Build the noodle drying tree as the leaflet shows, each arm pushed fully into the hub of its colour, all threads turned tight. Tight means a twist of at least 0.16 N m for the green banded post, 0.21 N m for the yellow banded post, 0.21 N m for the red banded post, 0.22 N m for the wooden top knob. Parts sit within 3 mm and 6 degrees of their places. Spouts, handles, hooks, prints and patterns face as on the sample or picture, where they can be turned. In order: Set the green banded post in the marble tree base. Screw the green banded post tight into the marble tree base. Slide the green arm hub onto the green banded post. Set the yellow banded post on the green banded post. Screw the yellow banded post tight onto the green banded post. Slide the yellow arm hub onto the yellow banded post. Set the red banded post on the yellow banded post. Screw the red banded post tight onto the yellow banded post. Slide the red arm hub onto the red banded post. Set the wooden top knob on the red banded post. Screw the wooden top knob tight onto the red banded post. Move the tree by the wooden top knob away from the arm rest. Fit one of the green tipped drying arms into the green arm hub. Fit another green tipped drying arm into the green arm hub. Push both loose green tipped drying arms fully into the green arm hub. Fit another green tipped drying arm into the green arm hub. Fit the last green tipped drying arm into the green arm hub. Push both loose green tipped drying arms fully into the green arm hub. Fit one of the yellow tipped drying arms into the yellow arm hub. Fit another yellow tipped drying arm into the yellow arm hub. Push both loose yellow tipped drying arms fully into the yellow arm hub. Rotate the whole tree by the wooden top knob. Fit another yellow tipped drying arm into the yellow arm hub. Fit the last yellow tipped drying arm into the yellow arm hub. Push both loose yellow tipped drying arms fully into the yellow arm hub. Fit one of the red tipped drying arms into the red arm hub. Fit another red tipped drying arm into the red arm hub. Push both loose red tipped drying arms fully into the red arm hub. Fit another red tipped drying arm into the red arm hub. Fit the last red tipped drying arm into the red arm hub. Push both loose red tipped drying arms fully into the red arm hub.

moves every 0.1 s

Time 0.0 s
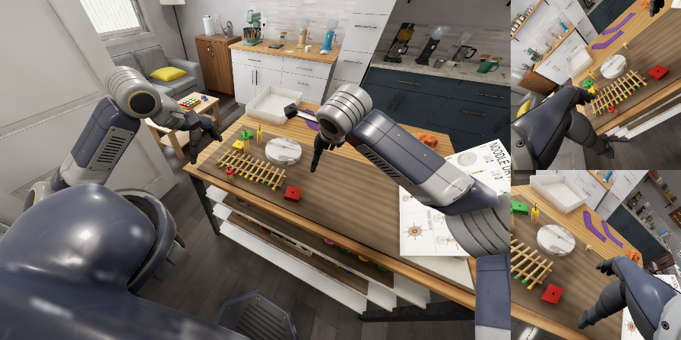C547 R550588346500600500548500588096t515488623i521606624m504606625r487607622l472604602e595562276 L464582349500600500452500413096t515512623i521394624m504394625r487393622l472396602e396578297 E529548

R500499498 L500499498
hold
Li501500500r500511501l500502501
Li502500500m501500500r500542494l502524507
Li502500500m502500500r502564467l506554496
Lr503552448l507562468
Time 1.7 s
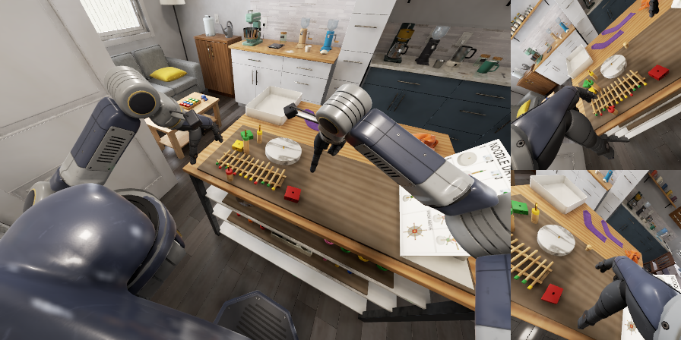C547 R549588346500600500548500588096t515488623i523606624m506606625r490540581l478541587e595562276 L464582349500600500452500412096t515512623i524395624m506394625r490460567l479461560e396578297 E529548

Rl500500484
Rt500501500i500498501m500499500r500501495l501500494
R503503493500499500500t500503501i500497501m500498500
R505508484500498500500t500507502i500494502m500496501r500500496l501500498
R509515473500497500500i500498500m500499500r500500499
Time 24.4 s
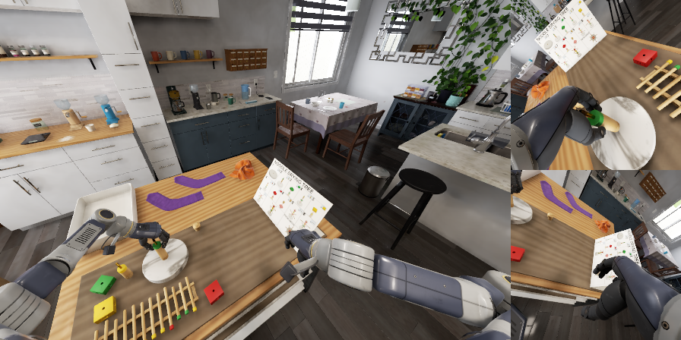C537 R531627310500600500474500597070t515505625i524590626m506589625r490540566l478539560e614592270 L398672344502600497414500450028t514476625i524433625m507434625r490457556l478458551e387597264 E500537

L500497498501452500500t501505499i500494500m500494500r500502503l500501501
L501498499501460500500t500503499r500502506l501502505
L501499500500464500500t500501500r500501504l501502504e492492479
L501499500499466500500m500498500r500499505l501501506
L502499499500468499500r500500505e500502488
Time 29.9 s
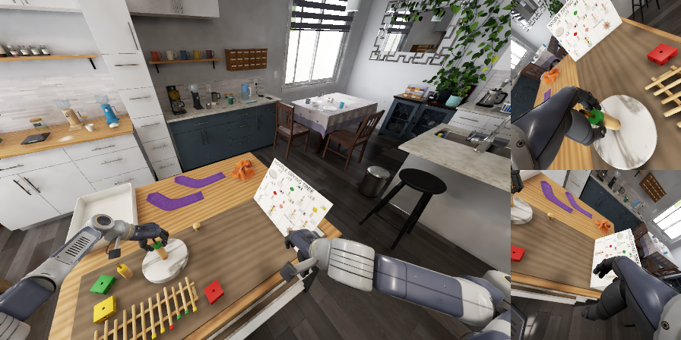C537 R531627310500600500474500597070t515505625i524590626m506589625r490540566l478539560e614592270 L397671344499600500419499442030t515475624i524430625m506431625r490457556l478459551e385598256 E500537

L502498498501461500500m500497500r500502506l501502505
L501499500500465500500t500502500r500502505l500501504
L502500500500466500500r500503504l500501502e500504484
L502500500500467500500m501500500r500502503l500500502e509518484
L501499500501467499500r500501503
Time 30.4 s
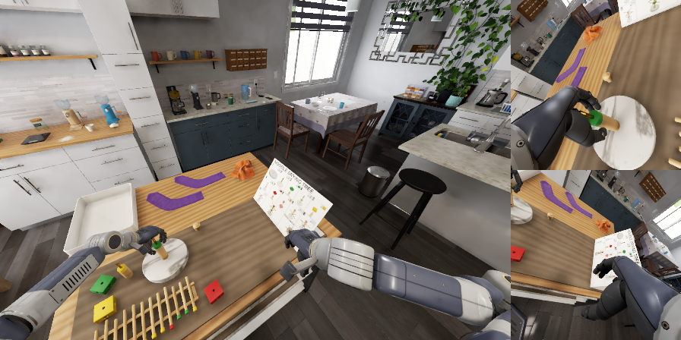C537 R531627310500600500474500597070t515505625i524590626m506589625r490540566l478539560e614592271 L398671344500600500477500403037t515479624i524427625m506428625r490460562l478461555e384601243 E500537

L500498499500466500500
L500499499500461500500r500500502l500500502
L500499500500457501500r500500502
L500500500500452501500
L499500499499446500500r500499501l501500501e533526528
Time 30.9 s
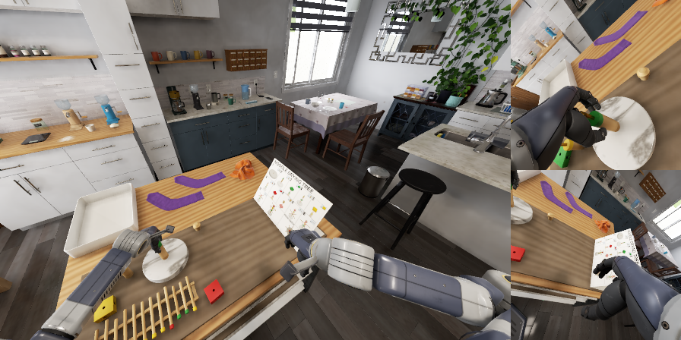C536 R531626310500600500474500597070t515505625i524590626m506589625r490540566l478539560e614592271 L398671345501600501556500417037t515479624i524427625m507428625r490461566l478461558e399618244 E500537

L499500498499443500500l501500501
L500501498499442501500e521503550
L501501498499441501500
L500500498499441500500e518488558
L501500498499446500500
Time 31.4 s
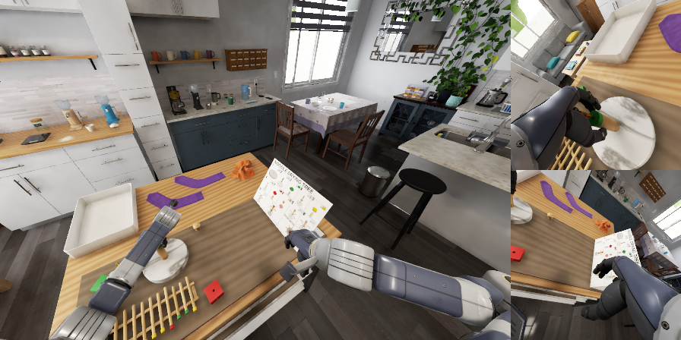C537 R531627310500600500474500597070t515505625i524590626m506589625r490540566l478539560e614592271 L397671344501600501599499512037t515479624i524427625m507428625r490460566l479461559e410620269 E500537

L502499499499457500500
L502499498499472500500t500495500i500504500m500505500
hold
L500499498500500500500i500504500m500505500
L500499499500503500500t500496500i500504500m500505500
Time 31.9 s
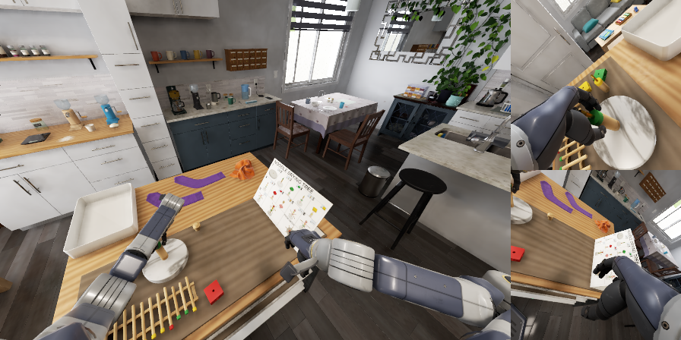C537 R531627310500600500474500597070t515505625i524590626m506589625r490540566l478539560e614592271 L397671344500600500585500553028t515475624i524431625m507432625r490460566l479461559e415616280 E500537

L500499499500509500500t500496500i500504500m500505500
L500499499500521500500t500501500i500504500m499500500
L500500499500534500500i500502500e486510471
L500500499500547500500t500494499m500504499
L500500498500555500500t500488497i499504499m500507498r500500497l500500498e482511450
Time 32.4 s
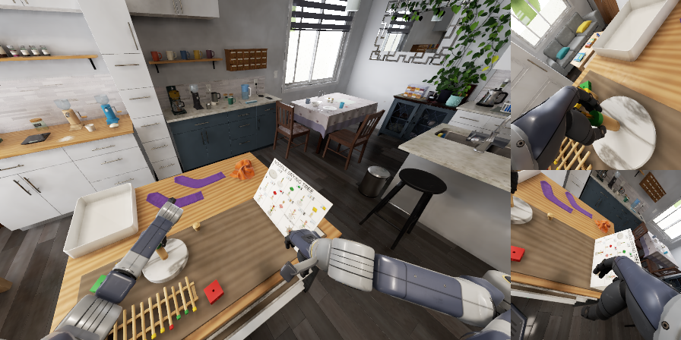C537 R531627310500600500474500597070t515505625i524590626m506589625r490540566l478539560e614592270 L397671344500600500600500505026t516475624i524434625m506433625r490460566l479461559e410620267 E500537

L501499498500557500500t501482496i499506498m500509497
L500499499500557500500t500484496i499507498l501500497e483501451
L500500499501558500500m500509497r500500497e477492457
L500499499501555500500l501500498
L500499499500549500500r500500497l500500498
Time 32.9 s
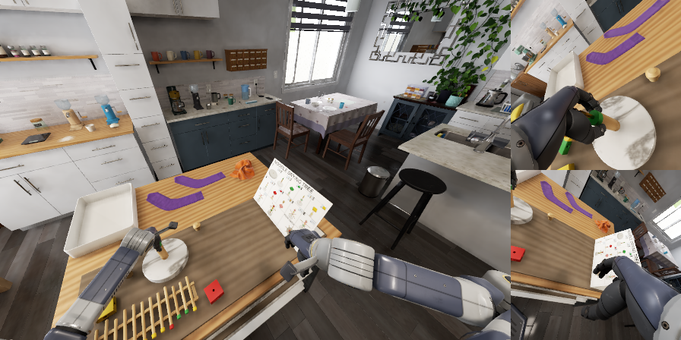C536 R531626310500600500474500597070t515505625i524590626m506589625r490540566l478539560e614592271 L398671344500600500552500414022t516472624i524435625m506434626r491460562l480461556e399618243 E500537

L500500499500544499500e466464493
L500500499500540499500t499486496r499500497l500500498
L500500499500536500500t499487497i499505499m500508497l500499498
L500500499500533500500t499488497r500499497l500499498
L499500499500533500500t499486496i499506498r500499498l500499498
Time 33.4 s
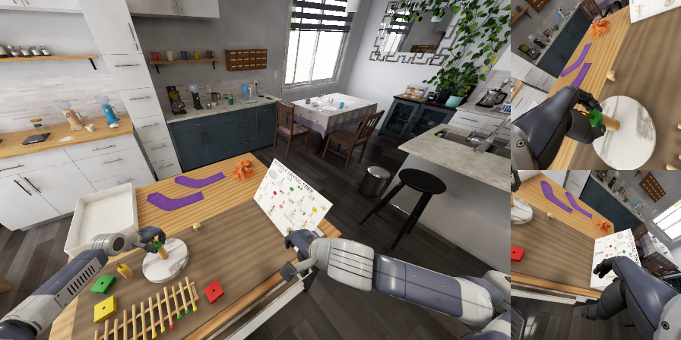C536 R531627310500600500474500597070t515505625i524590626m506589625r490540566l478539560e614592271 L398671344500600500487500401023t516472624i524435625m506435626r490460559l479460553e385601244 E500537

L499500499500535500500t500485496m500509497
L500500500500537500500r500499499l500499499
L500499500500540499500t499485496e508505531
L500500500500547499500r500498499
L500500500500552500500
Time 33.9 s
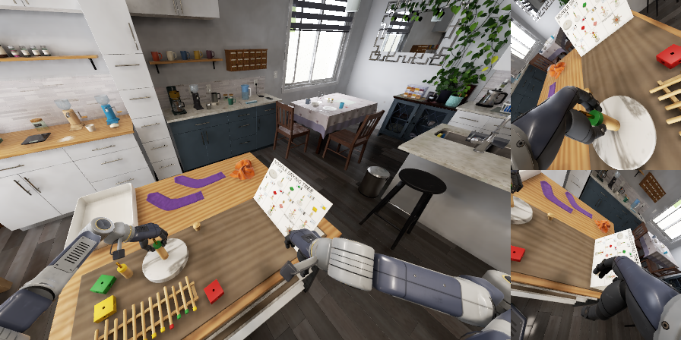C536 R531626310500600500474500597070t515505625i524590626m506589625r490540566l478539560e614592271 L397671344500600500419500441022t517472624i524435625m506435625r490458556l478459551e387601259 E500537

L501499500500546500500
L501499500500534499500
L501499499500518499500
L501499499500506500500
Lt496485496r499499500
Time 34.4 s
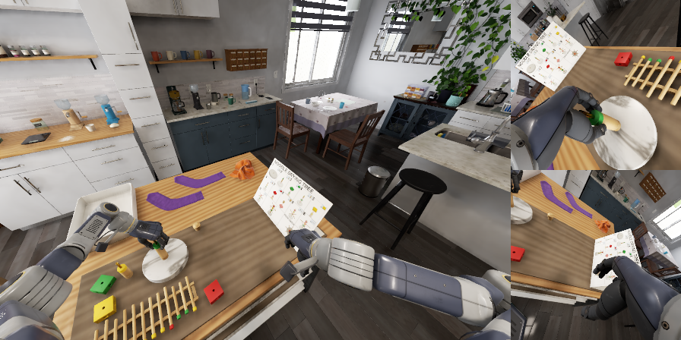C537 R531626310500600500474500597070t515505625i524590626m506589625r490540566l478539560e614592271 L397671344500600501401501489022t518472624i524435625m506435626r490458556l478459551e392596275 E500537

hold
Lt497490497i499505499m500506498
L502499500499498500500t500497499i500501499m500502499r501500500
L502499500499494500500t501501500i500499500m500499500r501501500
L501499499499484500500t501502500i500498500m500498500
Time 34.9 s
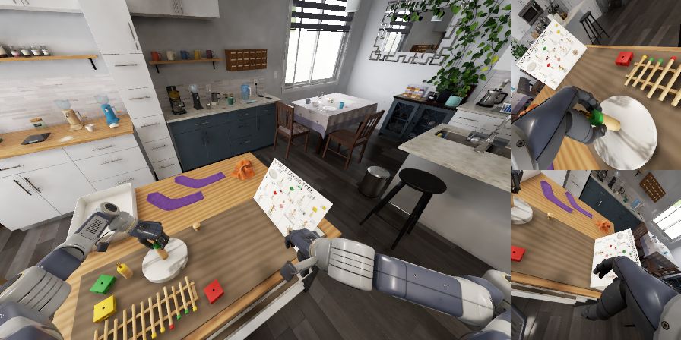C536 R531626310500600500474500597070t515505625i524590626m506589625r490540566l478539560e614592271 L397671344500600501401500485025t518474624i525434625m506434626r491457556l478459551e392597275 E500537

L501500499500471500500t500503500i500497500m500496500e488510465
L501500498500458500500t500504500i500496500m500495500
L501499497500450500500t499505500i499494500m500494500r499500503l501502503
L501498497500451500500t498503500i499496501m500496500r499501504l500502505e495511455
L502499499501455499500r500502507l500501504
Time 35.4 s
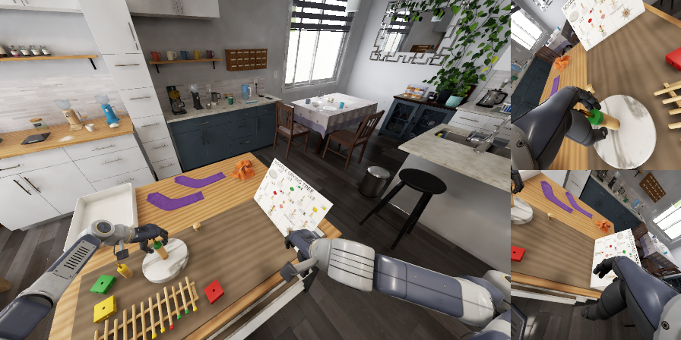C536 R531627310500600500474500597070t515505625i524590626m506589625r490540566l478539560e615592271 L397671344499600499439499421037t517479625i524427625m506427626r490458559l479460554e387603250 E500537

L503500500501459499500r500501505l500500502e509517473
L503499500500461500500t499500500r500501505l500500502e520528479
L501498500500461500500r500500502
L500499500500461500500r500500502l500500502
L500499499500458500500
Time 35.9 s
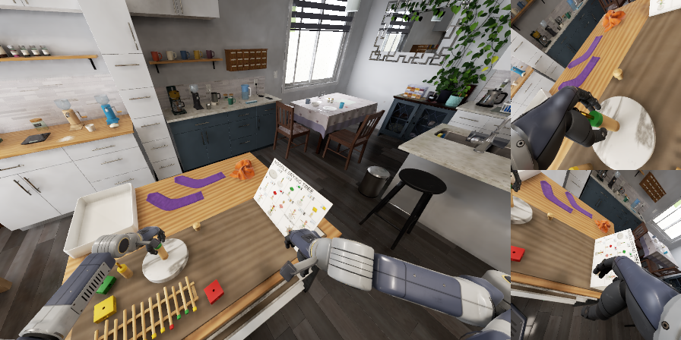C537 R531627310500600500474500597070t515505625i524590626m506589625r490540566l478539560e614592271 L398671344501600500510500400038t515479625i524427626m506427626r490460565l478460557e395615240 E500537

L499499499500455501500l501500502
L499500499500450501500
L500501499499445500500e526515532
L500501499499442500500
L499500499499441501500e510494552
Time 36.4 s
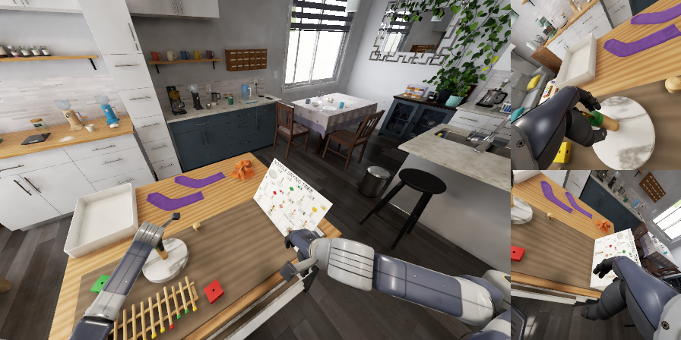C536 R531627310500600500474500597070t515505625i524590626m506589625r490540566l478539560e614592271 L397671344501600501588500452038t515479625i524427626m506427626r490460566l479460559e411626252 E500537

L500500498499441501500
L500499498499441500500
L502499498499449500500e512481552
L502499499499460500500t500499500i500503500m500502500
L501499499499475500500t500495500i500507500m500506500
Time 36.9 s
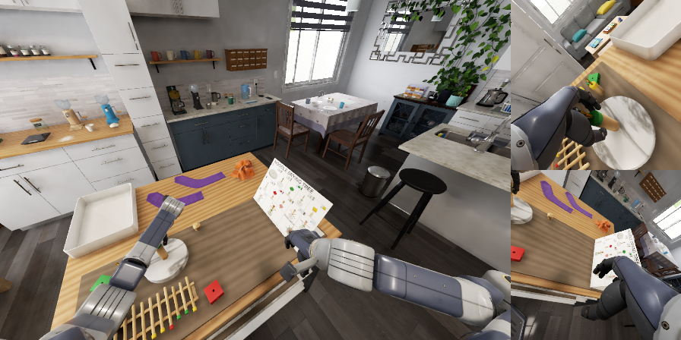C537 R531627310500600500474500597070t515505625i524590626m506589625r490540566l478539560e614592271 L397671344500600501589500546037t515479625i524428626m506427626r490460566l479460559e417618278 E500537

L501499498
L500499498500501499500t500495500i500507500m500506500
L500499498500504500500t500495500i500502500m500506500
L501499499500511500500t500496500i500501499m500506499
L501500499500523500500t500496499i499505499m500503499
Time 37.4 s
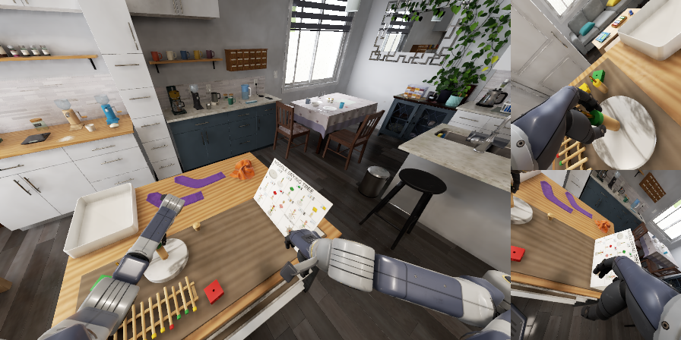C537 R531627310500600500474500597070t515505625i524590626m506589625r490540566l478539560e614592271 L397671344500600500589500546025t516474625i524434626m506434626r490460566l479460559e417618278 E500537

L500500499500537500500t500492498i499508498m500505498r500500498l500500498
L500500499500549500500t500489497i499509498m500505497r500500497e486515455
L500500499500556500500t500487496m500506497l501500497
L501500499500558500500t500488497i499507498m500505498r500500497e490511448
L501500499500557500500t500487496m500506498r500500497l501499498
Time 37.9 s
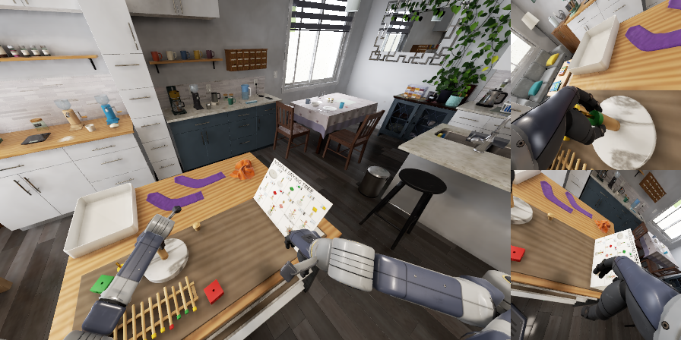C536 R531627310500600500474500597070t515505625i524590626m506589625r490540566l478539560e614592271 L397671344500600500591500458023t516473624i524436626m506435625r490460563l479460556e411625254 E500537

L501499499500557500500t500486496i499508498l500500498e485497459
L501499499501554500500t501485496i499509498r500500497l500500498
L500499499501549500500m499507497l500500498e469478481
L500500499500546500500r500499497l500499498
L500500499500543500500
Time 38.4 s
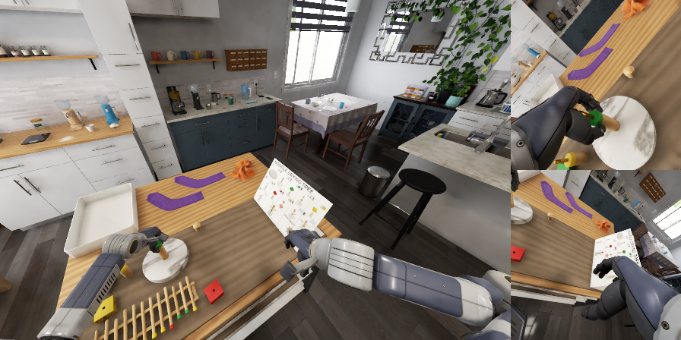C536 R531627310500600500474500597070t515505625i524590626m506589625r490540566l478539560e614592271 L398671344500600500516500401022t515473624i525436626m506435625r490460559l479460553e398618240 E500537

L500500499500540499500
L500500499500540500500i498508497r499499498l500499498
L500499499500541500500
L499499499500541500500
L500499500500544500500t500485496r500498499
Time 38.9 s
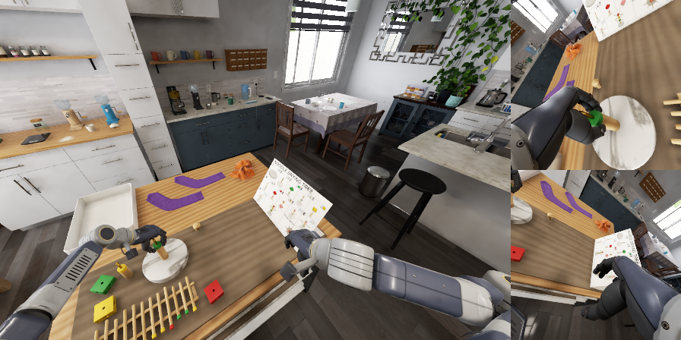C536 R531627310500600500474500597070t515505625i524590626m506589625r490540566l478539560e614592271 L397671344499600500443500418022t516473624i524436625m505435625r490458556l478458551e389607249 E500537

L500499499500551500500
L500499500500552499500
L501499500500544499500
L501498500500531500500
L501498500499515500500
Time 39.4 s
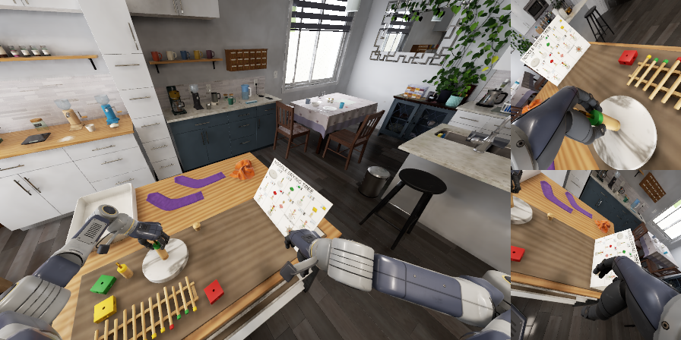C537 R531627310500600500474500597070t515505625i524590626m506589625r490540566l478539560e614592271 L397671344500600501401500485022t517472624i524435626m505435625r490457556l478458551e392599274 E500537

hold
L501498500500501500500
Lt498486496i498510497m501506498
hold
Lt498492498i499506499m500504499
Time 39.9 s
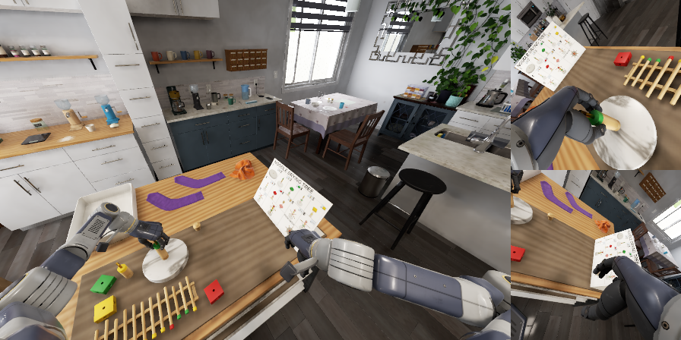C536 R531627310500600500474500597070t515505625i524590626m506589625r490540566l478539560e614592271 L397671344500600501401500489022t517472624i524435626m506435625r490457556l478458551e393598276 E500537

L501499500499498500500t500499500i500501500m499501500
L501499500499492500500t500501500i500499500m499499500e496500493
L502499499500481500500t500503500i500498500m500498500
L501500499500468500500t500503500i500497500m500496500
L501500498500456500500t500505500i500493500m500494500r500501501l500501501e491519450
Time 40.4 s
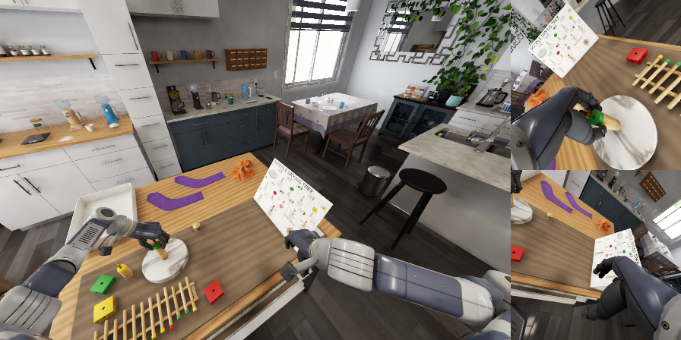C537 R531627310500600500474500597070t515505625i524590626m506589625r490540566l478539560e614592270 L397671344500600500408500461028t517475624i525432626m506432626r490457556l478458551e390601265 E500537

L501499497500450500500t499504500r500501502
L502498498500452500500i499497499m501497500r500502506l500501504
L503498499500456499500r500501504l500501504e508517467
L503499500501459499500t499500500r500501507l501501506e512519474
L502500501501459500500t499500500r500501505
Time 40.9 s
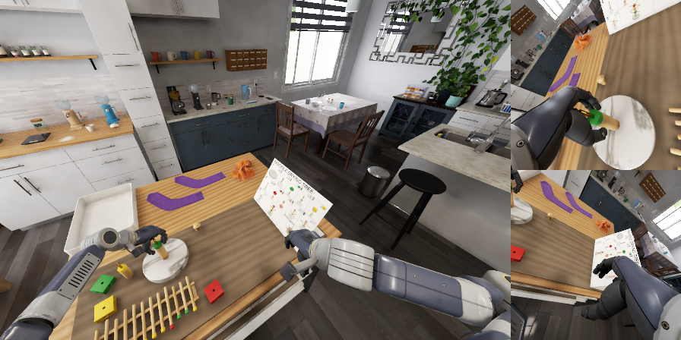C536 R531627310500600500474500597070t515505625i524590626m506589625r490540566l478539560e614592271 L397671344500600500470500405037t516479624i524427625m506427626r490459562l478460556e391611243 E500537

L501499500500460500500l501501504
L500498499500459500500l500500502
L499499499500455500500r500500501l500500501
L500500499500452500500
L500500499499448501500
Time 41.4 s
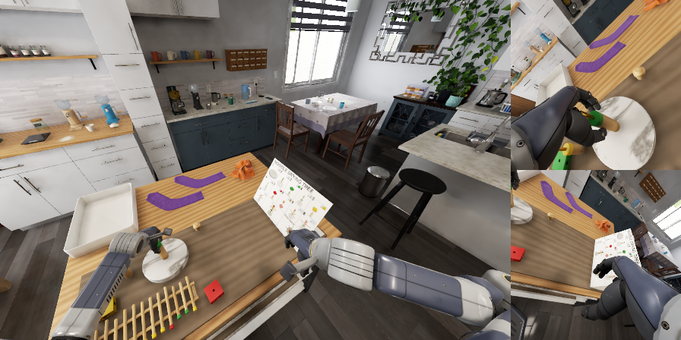C536 R531626310500600500474500597070t515505625i524590626m506589625r490540566l478539560e614592271 L398671344501600501549500413037t515479624i524427625m506427626r490460566l479461559e406624242 E500537

L499500499499444501500e520508537
L500501498499442500500
L499500498499441500500e507490554
L499500499499441500500
L500499499499443501500
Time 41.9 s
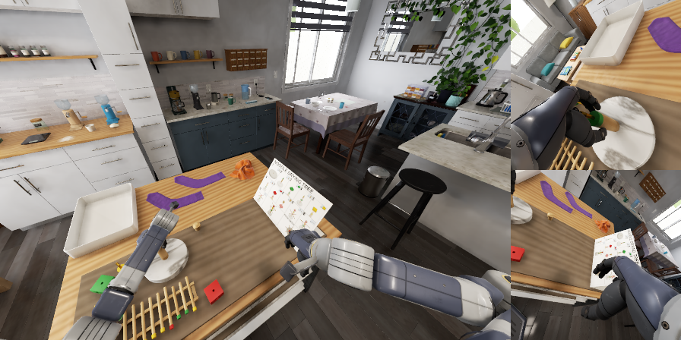C537 R531627310500600500474500597070t515505625i524590626m506589625r490540566l478539560e614592271 L397671344501600502600499503037t515479624i524427625m506427626r490460566l479461559e414623265 E500537

L502499498499452500500
L503499498499465500500t500496500i500503500m500505500
L502499498499482500500t500495500i500504500
L500499498500496500500t500495500i500504500m500506500
L499499498500503499500t500496500i500504500m500506500
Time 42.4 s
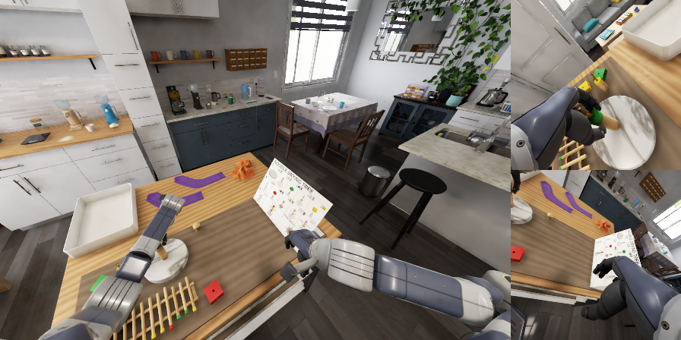C537 R531627310500600500474500597070t515505625i524590626m506589625r490540566l478539560e614592270 L397671344500600500584500554030t515476624i524430625m506431626r490460566l479461559e419618279 E500537

L500499499500506499500t500496500i500504500m500506499e495499498
L500499499500516500500t500501500i500504500m500501499
L500500500500528501500t500499500i500499500m500502499
L500500499500542500500t500492498i500501499m500505498r500500499l500500499
L500500499500552500500t500485497i499504499m500508498r500500497l500500497e488516451
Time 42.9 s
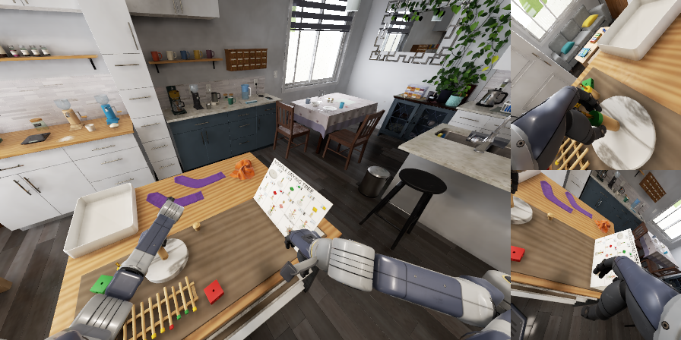C537 R531627310500600500474500597070t515505625i524590626m506589625r490540566l478539560e614592271 L397671344500600500599500513025t516474625i524433625m506434625r490460566l479461559e415622269 E500537

L501499498500557500500t500483495i499507498m499509497l501500497
L501499498500558500500r500500497e492510449
L500500499500558500500m500510497r500500497l501499498
L500499499501557500500t499485496l501499498e483494463
L500499499501552500500r500500497l500500498
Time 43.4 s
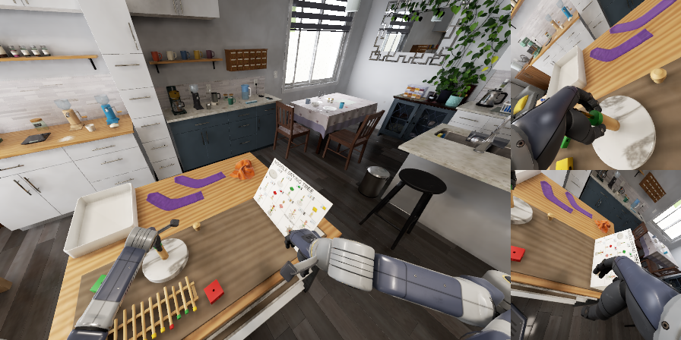C536 R531627310500600500474500597070t515505625i524590626m506589625r490540566l478539560e614592271 L398671344500600500558500419023t516472624i524435625m506434626r490460561l479460555e409626243 E500537

L500499499500547500500r500500497l500500498
L500500499500544500500t499487496i499504499m499509497l500500498
L500500499500542499500t499485496i499505499r500499497l500499498
L500500499500541499500t499484496l500499498
L499500499500542500500
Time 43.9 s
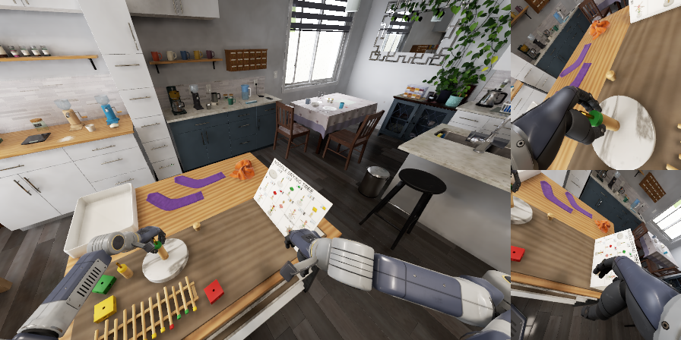C536 R531627310500600500474500597070t515505625i524590626m506589625r490540566l478539560e614592271 L398671344500600500479500402023t516473624i523435625m506435626r490459557l479459552e393612242 E500537

L499500499500543500500r499499499l500499499
L499500500500544500500
L500500500500549500500
L500500500500553500500i499506499r500498499e502476559
L500499500500548499500
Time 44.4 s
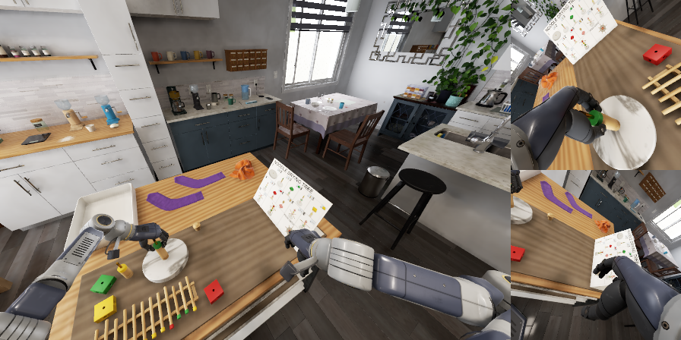C536 R531627310500600500474500597070t515505625i524590626m506589625r490540566l478539560e614592271 L397672344499600501411500455022t517472624i523435625m506435626r490458556l478458551e390603263 E500537

L501499500499537499500
L502499500499521500500t496485495i499507498
L502499500500508500500
hold
hold
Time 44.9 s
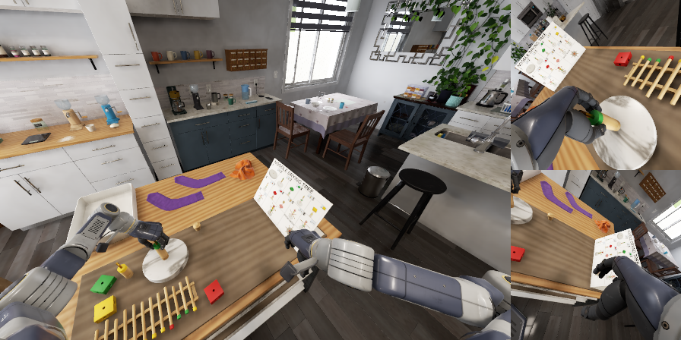C536 R531627310500600500474500597070t515505625i524590626m506589625r490540566l478539560e614592271 L397672344501600501401501489022t517472624i523435625m506435626r490457556l478458551e393598276 E500537

L501499500499499500500t497488496i500505498m500508497
L501499500499495500500t499495499i500502500m500503499
L501499500499484501500t500501500i500499500m500499500
L501499500500472501500t500502500i499498500m500498500e489513466
L501500498500459500500t500503500i499497500m500497500
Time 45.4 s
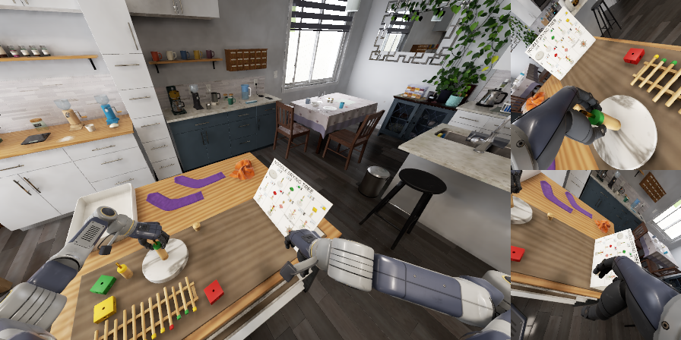C537 R531627310500600500474500597070t515505625i524590626m506589625r490540566l478539560e614592270 L397672344499600501406500466026t516474624i524433625m506434626r490457556l478458551e390601267 E500537

L501500497500450500500t500504500i500496500m500495500e495521446
L501499498500450500500t500505500i500494500m500494500r500501502l500501501
L503498499500454499500t499504500r500502506l501502505
L503499500501457499500t499502500i500499500m500498499r500502504l500502504e513521471
L502499501501458500500r500501507l501502504
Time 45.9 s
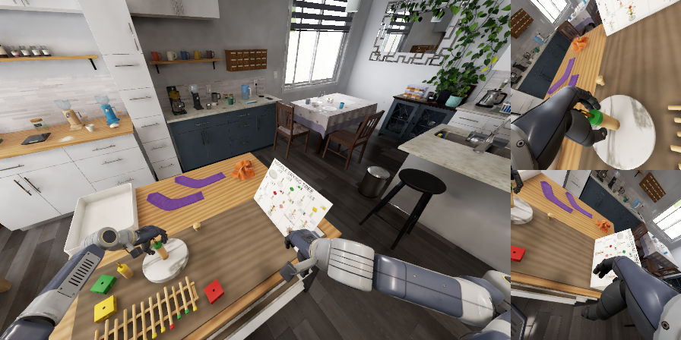C536 R531627310500600500474500597070t515505625i524590626m506589625r490540566l478539560e614592271 L397672344500600500467500406038t516479624i523426625m506427626r490459560l478460555e392612244 E500537

L502499500500458500500i500501500r500501505l500501504
L501499500500457500500r500501505
L500499499500455500500m501500500r500500502l500500503
L499499499500453500500r500500501
L500500499499449500500
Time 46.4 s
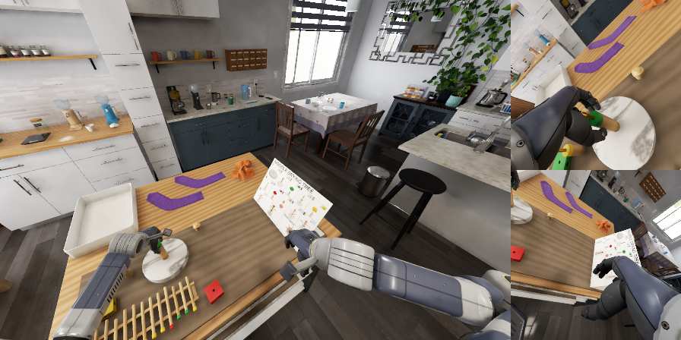C536 R531627310500600500474500597070t515505625i524590626m506589625r490540566l478539560e614592271 L398671344501600501547500412037t515480624i523427625m506427625r490460566l478461559e407625242 E500537

L500501498499444500500e521508535
L499501498499441501500
L499500499499441501500e506491553
L500500498499441500500
L500499498499442500500
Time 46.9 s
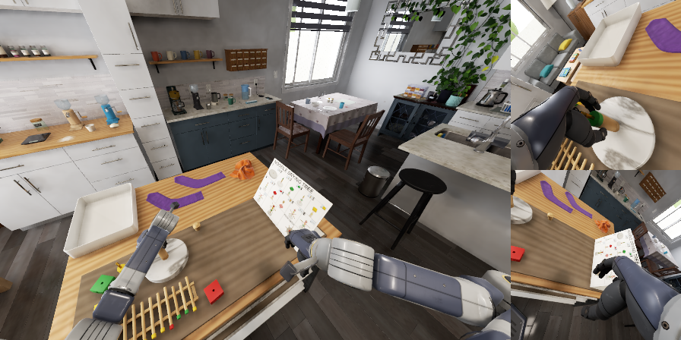C537 R531627310500600500474500597070t515505625i524590626m506589625r490540566l478539560e614592271 L397671344500600502600500501037t515480624i523427625m507427625r490460566l478461559e415624265 E500537

L502499498499452500500
L503499499499464500500t500497500i500503500m500503500e508481537
L502499498499480499500t500495500i500505500m500505500
L500499498499495500500
L500499498500502500500t499496500i500505500m500505500
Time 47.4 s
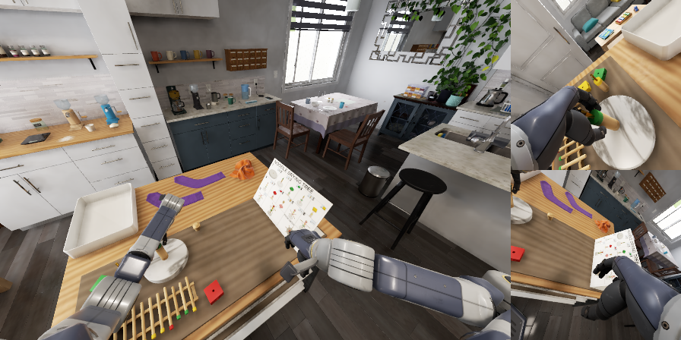C537 R531627310500600500474500597070t515505625i524590626m506589625r490540566l478539560e614592270 L397671344500600500585500553029t516475624i523432625m507431625r490460566l478461559e418617280 E500537

L500499498500505500500t499496500i500505500m500505500
L500500499500515500500t500496500i500501500m499500500
L500500500500527500500t500498500i500501500m500501500
L500500499500540500500t500492498i500503499m500504498r500500499l501499499
L500500498500551500500t500487496i499507498m500508497r500500497l501500497e489517452
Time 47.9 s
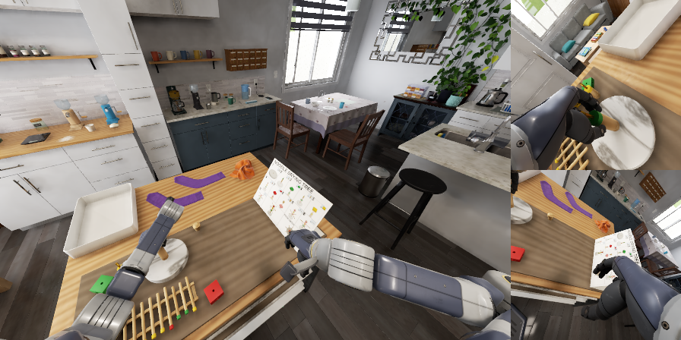C537 R531627310500600500474500597070t515505625i524590626m506589625r490540566l478539560e614592270 L397671344500600500599500516025t516473625i524434625m506433625r490460566l478461559e416622269 E500537

L500500498500557500500t500485496i499508498m500508497l501499497
L500500498500558500500t500485495m500509497r500500497e494511449
L500499498500557500500r500500497l501500498
L500499499500555500500l500500498e486497463
L500499499501552500500t499485496r500500497l500500498
